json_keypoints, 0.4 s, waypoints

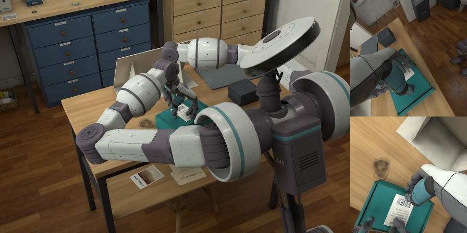R 709 45 939, -67 -4 -74, 74 5 -67, 8, tips 21 48 151, 30 76 155, 6 77 155. L 592 62 960, -3 23 -97, -3 97 23, 57, tips 22 -21 153, 39 -101 155, 6 -96 155. Base. Camera -709 718 2101, 71 -34 -62, -45 -89 -2
{"right": {"points": [789.4, 49.5, 1027.3, 698.3, 44.1, 948.2, 719.2, 45.6, 929.1], "thumb": [20.6, 47.7, 151.4], "index": [29.9, 76.1, 154.8], "middle": [5.6, 76.8, 154.5]}, "left": {"points": [595.7, 35.0, 1076.9, 590.5, 99.4, 968.7, 592.6, 24.8, 951.3], "thumb": [21.5, -21.4, 153.3], "index": [39.0, -101.3, 155.3], "middle": [5.7, -95.7, 155.0]}, "base": [0.0, 0.0, 0.000]}

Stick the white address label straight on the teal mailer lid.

{"right": {"points": [783.0, 48.2, 1004.0, 692.5, 42.6, 924.2, 712.9, 44.0, 905.7], "thumb": [25.3, 47.6, 152.4], "index": [29.9, 76.8, 154.7], "middle": [5.6, 76.4, 154.6]}, "left": {"points": [634.6, 38.8, 1071.0, 630.2, 98.4, 962.1, 635.1, 36.6, 946.8], "thumb": [21.6, -21.4, 153.2], "index": [23.6, -89.2, 153.7], "middle": [5.4, -96.2, 154.8]}}
